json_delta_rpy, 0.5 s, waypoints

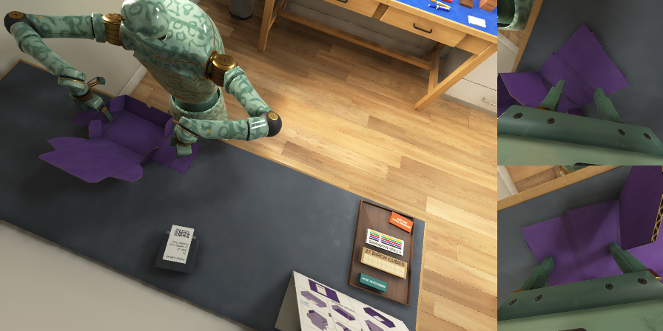R 471 -200 815, 1 0 -100, 5 100 0, 104. L 497 195 854, 0 -33 -95, 85 49 -17, 56. Base. Camera 848 530 1780, -39 -5 -92, -36 93 10

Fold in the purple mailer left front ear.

{"right": {"position": {"x": 0.5, "y": -1.6, "z": -0.6}, "rotation": {"roll": 1.1, "pitch": 0.1, "yaw": -0.2}}, "left": {"position": {"x": 7.4, "y": 18.9, "z": -9.1}, "rotation": {"roll": 11.4, "pitch": 3.4, "yaw": 34.8}, "grip": 0.80}}
